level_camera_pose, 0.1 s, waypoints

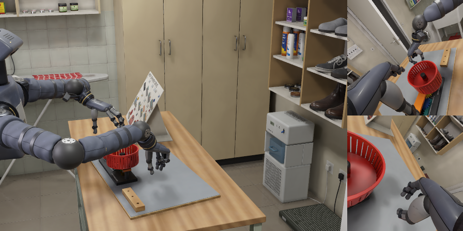R -78 749 1553, 0 100 0, 56 0 83, 30, tips 15 24 124, 24 69 125, 6 70 125, -10 40 66, -21 39 60. L -280 631 1691, 25 95 -17, -91 29 30, 96, tips 15 12 123, 21 -106 124, 4 -106 125, -13 -107 122, -28 -105 102. Base. Camera 828, 0 32 95, 100 1 0
R481687638500600500556500583030t500500500i500500500m500500500r500500500l500500500 L430658673525595483409529530096t500500500i500500500m500500500r500500500l500500500 B500500500

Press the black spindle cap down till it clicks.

done
